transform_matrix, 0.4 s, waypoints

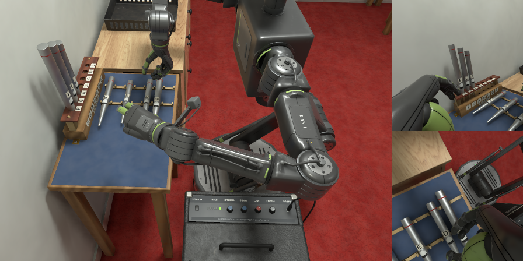R 424 -34 937, 63 19 -75, -71 -24 -66, 27, tips 15 26 124, 24 67 125, 6 67 125, -10 40 66, -21 39 60. L 442 276 1050, 14 -63 -76, -82 36 -45, 69, tips 15 -5 124, 24 -88 126, 6 -89 125, -10 -40 66, -21 -39 60. Base. Camera 356 858 1717, -8 -61 -79, -99 11 1
right matrix: 0.307 -0.711 0.633 0.424 -0.951 -0.244 0.187 -0.034 0.022 -0.659 -0.751 0.937; gripper: 0.027; thumb: 0.015 0.026 0.124; index: 0.024 0.067 0.125; middle: 0.006 0.067 0.125; ring: -0.010 0.040 0.066; little: -0.021 0.039 0.060
left matrix: -0.556 -0.819 0.144 0.442 -0.688 0.356 -0.632 0.276 0.466 -0.450 -0.761 1.050; gripper: 0.069; thumb: 0.015 -0.005 0.124; index: 0.024 -0.088 0.126; middle: 0.006 -0.089 0.125; ring: -0.010 -0.040 0.066; little: -0.021 -0.039 0.060
base: 0.000 0.000 0.000

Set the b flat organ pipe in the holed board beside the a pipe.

right matrix: 0.089 -0.834 0.544 0.379 -0.970 0.052 0.238 -0.041 -0.227 -0.549 -0.805 0.893
left matrix: -0.556 -0.819 0.144 0.442 -0.688 0.356 -0.632 0.276 0.466 -0.450 -0.762 1.050; ring: -0.010 -0.040 0.065
